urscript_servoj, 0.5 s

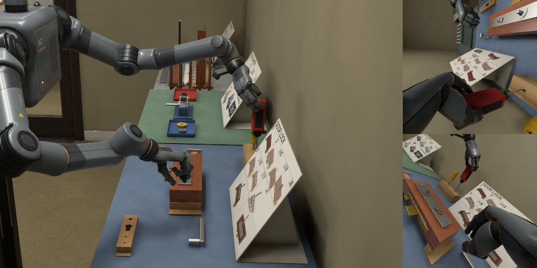R joints 21 58 -63 117 -7 -39 68, 515 -95 136, 25 12 -96, 86 42 28, 16, tips 17 31 124, 25 63 125, 6 63 125, -13 40 66. L joints 47 33 -16 68 75 -64 -102, 772 215 277, 71 -4 -70, 12 99 7, 35, tips 25 -21 123, 26 -74 125, 6 -71 124, -14 -43 57. Torso joints 798. Base. Camera 586 -1481 826, 0 93 -37, 100 1 3
servoj([0.3697, 1.0045, -1.1032, 2.0344, -0.1137, -0.6731, 1.1855]) # right
rq_move(213) # right
set_thumb([0.017, 0.031, 0.124]) # right
set_index([0.025, 0.063, 0.125]) # right
set_middle([0.006, 0.063, 0.125]) # right
set_ring([-0.013, 0.040, 0.066]) # right
servoj([0.8150, 0.5836, -0.2845, 1.1859, 1.3045, -1.1186, -1.7877]) # left
rq_move(163) # left
set_thumb([0.025, -0.021, 0.123]) # left
set_index([0.026, -0.074, 0.125]) # left
set_middle([0.006, -0.071, 0.124]) # left
set_ring([-0.014, -0.043, 0.057]) # left
set_torso([0.798])
set_base([0.000, 0.000, 0.0000])

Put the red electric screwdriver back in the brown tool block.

servoj([0.3771, 0.9995, -1.1061, 2.0265, -0.1058, -0.6726, 1.1822]) # right
rq_move(212) # right
set_thumb([0.017, 0.030, 0.124]) # right
servoj([0.8171, 0.5688, -0.2897, 1.1426, 1.3083, -1.1039, -1.8197]) # left
rq_move(201) # left
set_thumb([0.027, -0.055, 0.111]) # left
set_index([0.024, -0.055, 0.120]) # left
set_middle([0.006, -0.056, 0.119]) # left
